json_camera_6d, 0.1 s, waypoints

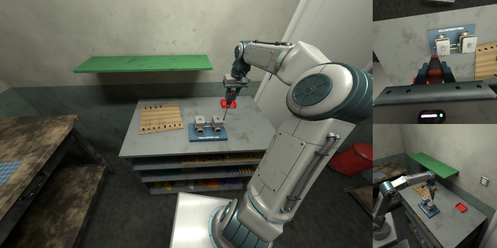R 235 -141 657, 0 65 76, -100 2 -2, 31. Camera 672, 0 -69 -72
{"arm": {"position": [0.235, -0.141, 0.657], "rotation": [0.026, 0.757, -0.653, -1.000, 0.020, -0.017], "gripper": 0.031}}

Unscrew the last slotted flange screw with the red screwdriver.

{"arm": {"position": [0.232, -0.141, 0.658], "rotation": [-0.454, 0.678, -0.578, -0.891, -0.326, 0.317], "gripper": 0.023}}
